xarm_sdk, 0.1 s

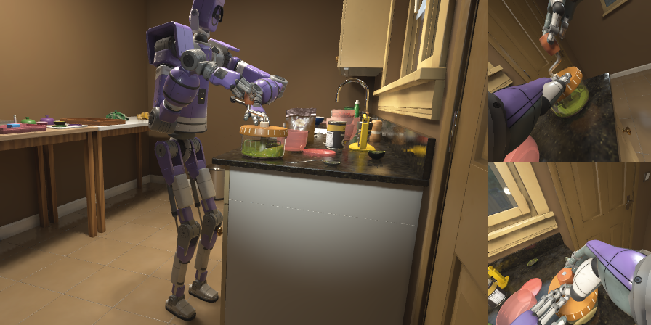R 447 -258 1114, 38 67 -64, 88 -48 1, 26, tips 17 25 124, 25 65 126, 8 66 125, -10 43 56. L 413 -157 970, 13 -25 -96, -66 70 -27, 30, tips 56 -104 74, 27 -143 97, 4 -153 101, -18 -145 97. Base. Camera 1008 -1224 1099, -50 85 -19, 86 51 4
right.set_servo_cartesian([447.1, -258.0, 1113.6, 179.0, -50.0, 62.0])
right.set_gripper_position(229)
right.move_thumb(16.8, 24.9, 123.6)
right.move_index(25.1, 65.4, 125.7)
right.move_middle(8.0, 66.1, 124.6)
right.move_ring(-10.1, 42.7, 56.2)
left.set_servo_cartesian([413.2, -157.1, 970.4, -164.3, -4.1, -137.5])
left.set_gripper_position(263)
left.move_thumb(56.0, -103.7, 74.0)
left.move_index(26.8, -143.4, 96.9)
left.move_middle(3.6, -153.5, 101.4)
left.move_ring(-18.2, -144.7, 97.4)
base.move(0.0, 0.0, 0.0)

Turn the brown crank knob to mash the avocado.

right.set_servo_cartesian([467.6, -208.3, 1113.3, 179.9, -50.1, 61.7])
right.set_gripper_position(97)
right.move_thumb(22.7, 66.8, 104.4)
right.move_index(21.8, 51.0, 120.4)
right.move_middle(5.1, 42.6, 112.8)
right.move_ring(-10.0, 42.7, 56.1)
left.set_servo_cartesian([411.2, -152.9, 956.1, -168.6, -4.9, -136.7])
left.set_gripper_position(132)
left.move_index(26.7, -143.4, 97.0)
left.move_middle(1.0, -134.2, 118.7)
left.move_ring(-17.2, -136.6, 105.8)
base.move(0.0, 0.1, 0.0)
